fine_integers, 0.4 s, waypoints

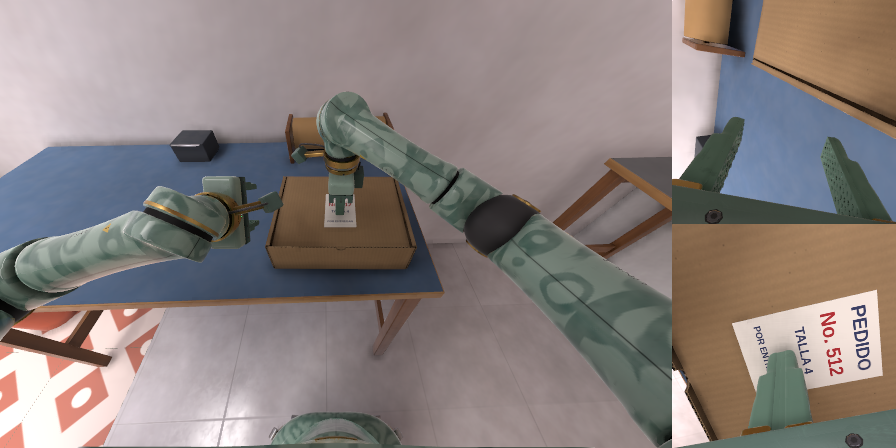R 553 -9 917, 2 1 -100, 100 -1 2, 0. L 505 173 976, 79 -1 -61, -61 -1 -79, 63. Base. Head 0 49. Camera 177 0 1293, 66 0 -75, 0 -100 0
55252,-878,91743,22333,22053,294,0,50486,17274,97591,-16787,16735,-8376,6334,0,0,0,9,8507

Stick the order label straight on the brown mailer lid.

53558,-855,90710,22367,22072,254,48,52733,23121,99138,-18156,18194,-6679,7725,41,5,-1,15,8507
